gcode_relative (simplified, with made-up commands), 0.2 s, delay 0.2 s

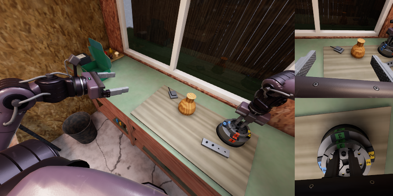R 587 -307 102, 0 0 -100, -36 -93 0, 16. L 421 271 337, 79 -53 -31, -55 -84 4, 110. Base. Camera 129 30 632, 63 25 -74, 37 -93 0

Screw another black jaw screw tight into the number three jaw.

T1 G91 G1 X-0.2 Y-0.3 Z-0.4 A0.1 B-0.2 C0.7 S0.1
